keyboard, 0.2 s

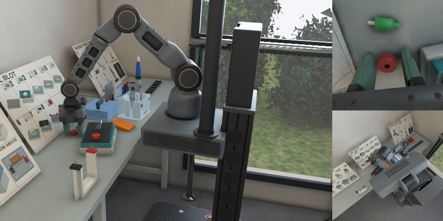R -354 587 1214, -1 100 1, 100 1 -1, 44. Base. Camera 605, 1 37 93, 100 -4 0

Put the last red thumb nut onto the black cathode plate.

> f1 x23
